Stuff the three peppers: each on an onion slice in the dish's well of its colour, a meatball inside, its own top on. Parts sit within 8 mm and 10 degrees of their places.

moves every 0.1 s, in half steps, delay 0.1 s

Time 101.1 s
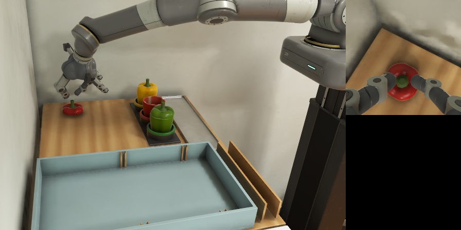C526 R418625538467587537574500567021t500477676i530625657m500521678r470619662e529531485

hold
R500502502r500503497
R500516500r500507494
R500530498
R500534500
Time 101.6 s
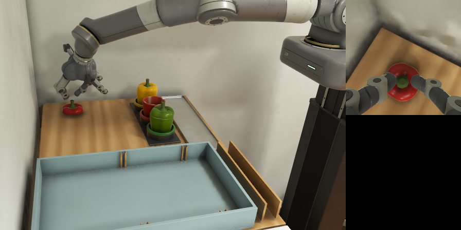C526 R418627539467587537574500567021t500477676i530625657m500521678r470618663e529532485

R500528500t500504500m500495500
R500518498t500505500m500494500
R500510500t500505500m500494500
Rt500505500m500494500
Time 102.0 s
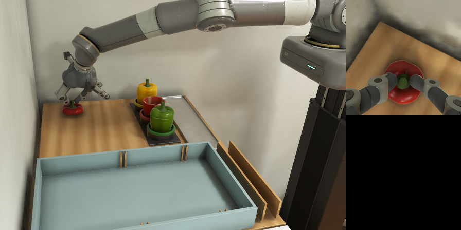C526 R418633538467587537574500567016t500479676i530625657m500518679r470625657e529536486

Rt500505500m500494500
Rt500501500m500498499
Rt500503498i500497503m500494497r500499501
R502496500t500504498i500493506m500492496r500494505
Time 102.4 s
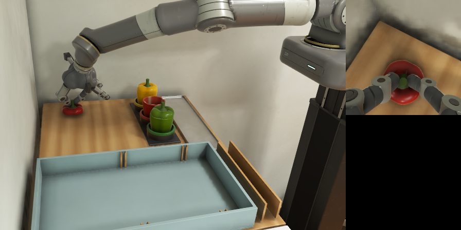C526 R418633538467587537574500567010t500482676i530625657m500515679r470625657e529536486

R502478500r500491507
R504454500t500505498i500492506m500492497r500491507
R518430496502500500500i500492506r500492506
R536416494i500492506r500492505
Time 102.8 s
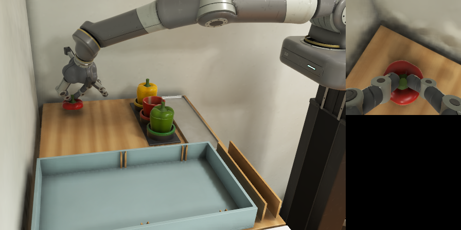C526 R419626539467587537574500567008t500483676i530617663m500514678r470616664e529532485

R559424492500496500500i500492505r500492505
R580444491500494500500i500492505r500492505
R596460492500494498500i500493504r500492505e549406450
R601468489500494498500i500492504r500493504e552408460
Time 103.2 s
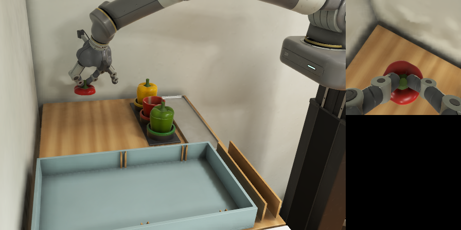C526 R433611537464586536572501570008t500483675i530607670m500514678r470606670e536511474

R603472487502492498500e554406476
R603474489502492498500e555408488
R601474489500494498500
R601472489500494498500
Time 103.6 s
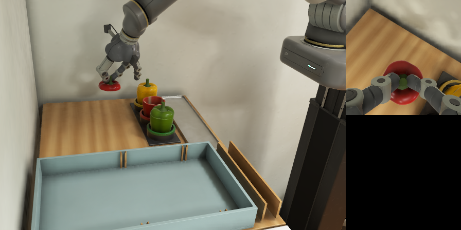C526 R456605534462586534567501574008t500483675i530601673m500514678r470601673e548489469

R602472491500492498500
R603474489500492498500
R602482491500494498500
R597496490500494498500
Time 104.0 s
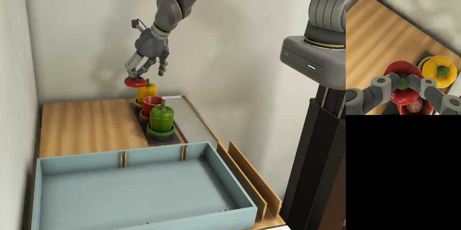C526 R479599531460586531563501578008t500483675i530600673m500514678r470601673e562469473

R574522492502494498500
R544546497502492498500
R518548500500492498500
R504536502498494500500
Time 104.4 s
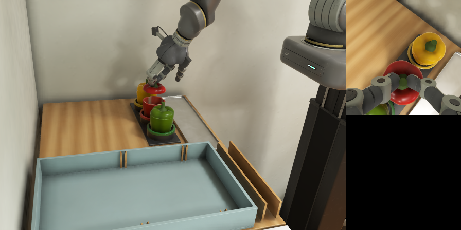C526 R493605529459586530558499581008t500483675i530600673m500514678r470601673e566460484

R502518500498496500500
hold
hold
hold
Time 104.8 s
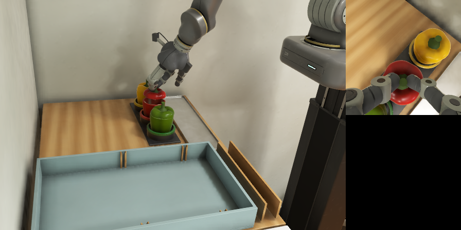C526 R493609529458587528556500583008t500483675i530600673m500514678r470601673e562460492

R498516500
R498530500t500504499m500494498
R498526500t500501500m500498500
R500512500t500499500m500501500
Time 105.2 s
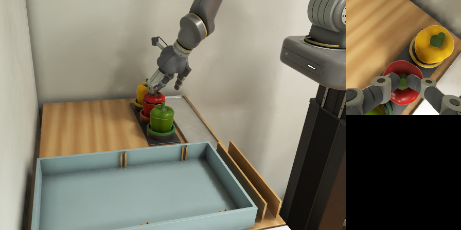C526 R493613529459587528556500583008t500483676i530600673m500514678r470601673e559462494

Rt500498500m500502500
Rt500496500m500503500
Rt500495500m500504500
Rt500496500i500512493m500505500r500512493
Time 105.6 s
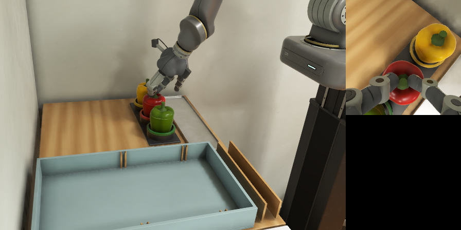C526 R493614529459587528556500583014t500480676i530600673m500517679r470601673e558463495

Ri500515491r500516490
R500492500t500496500i500515490m500506500r500518488
R502470500t500488500i500512492m500513500r500513490
R510448499t500486500i500509493m500514500r500509493
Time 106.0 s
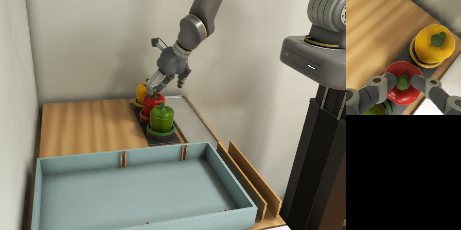C526 R493612530459587528556500583024t500476676i530615664m500523679r470617663e559463495

R526438497i500507494
R536436496t500493500i500504496r500503497
R540440496
R542450496i500502499
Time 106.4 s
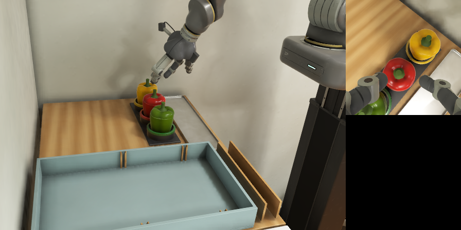C526 R499598529458587527556501583048t500463676i530623658m500535679r470623658e572454489

R542460496
R534478496r500503497
R522494498r500503497
R510502501r500503497
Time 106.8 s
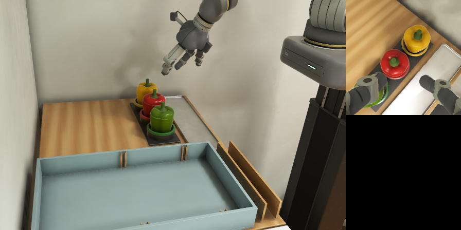C526 R508591528458587527556501583050t500462676i530625657m500535679r470620661e585449484

Rr500503497
Rr500506495
hold
hold
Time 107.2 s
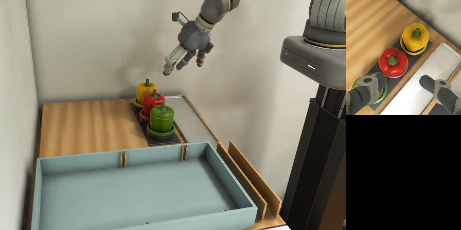C526 R508591528459587528556500583050t500462676i530625657m500535679r470620661e586449484

hold
hold
hold
hold
